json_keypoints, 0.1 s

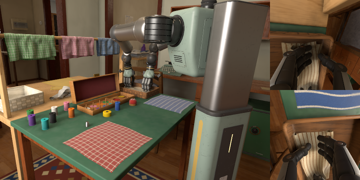R 551 12 31, -7 12 -99, -53 83 14, 17, tips 0 -20 146, 23 15 146, 0 15 146, -23 15 147. L 708 85 31, 15 -26 -95, 51 -81 30, 16, tips 0 18 145, 23 -17 147, 0 -16 147, -23 -16 146. Base. Camera -609 633 389, 88 -39 -27, -39 -92 4
{"right": {"points": [559.6, -2.0, 149.8, 560.6, -3.6, 28.4, 540.8, 27.5, 33.6], "thumb": [0.0, -19.7, 145.9], "index": [23.0, 15.2, 146.4], "middle": [0.0, 15.2, 146.5], "ring": [-23.0, 14.8, 146.6]}, "left": {"points": [689.2, 115.7, 145.5, 716.7, 70.1, 36.5, 698.4, 99.0, 25.7], "thumb": [0.0, 17.7, 144.8], "index": [23.0, -17.5, 147.4], "middle": [0.0, -16.0, 147.1], "ring": [-23.0, -15.6, 146.4]}, "base": [0.0, 0.0, 0.000]}

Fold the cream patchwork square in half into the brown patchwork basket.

{"right": {"points": [558.0, -1.4, 162.2, 558.7, -2.2, 40.9, 539.6, 27.6, 45.8], "thumb": [0.0, -18.1, 145.6], "index": [23.0, 15.5, 146.5], "middle": [0.0, 15.5, 146.6], "ring": [-23.0, 15.0, 146.6]}, "left": {"points": [686.8, 117.8, 158.7, 714.6, 71.6, 49.8, 695.6, 101.7, 38.6], "thumb": [0.0, 19.8, 145.3], "index": [23.0, -16.5, 147.4], "middle": [0.0, -15.0, 147.1], "ring": [-23.0, -15.1, 147.0]}, "base": [0.1, -0.1, 0.000]}
